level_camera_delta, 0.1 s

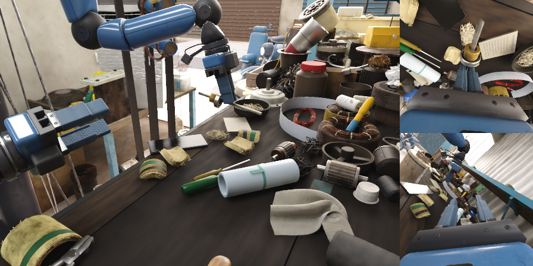R -168 174 428, 76 -13 63, 23 -86 -46, 44. L 78 239 724, 27 95 -16, 48 1 88, 6. Camera 362, 0 43 90, 100 1 0

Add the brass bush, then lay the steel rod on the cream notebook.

R500500500500500500500 L518512542511521492494
